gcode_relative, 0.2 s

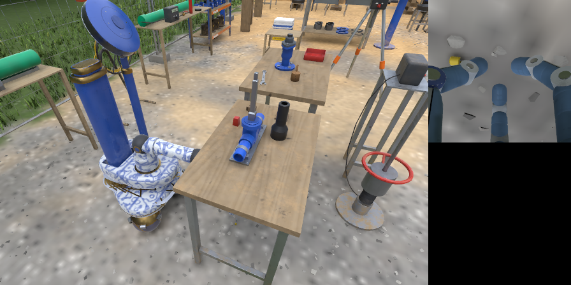R 598 126 64, 0 1 -100, 17 99 1, 29, tips 0 -23 146, 20 11 146, -19 11 147. Base. Camera 879 -764 1433, -33 70 -64, 91 41 -2

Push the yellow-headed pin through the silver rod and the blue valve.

G91 G1 X11.0 Y-30.2 Z0.8 A-0.4 B-0.2 C8.2 S29.6
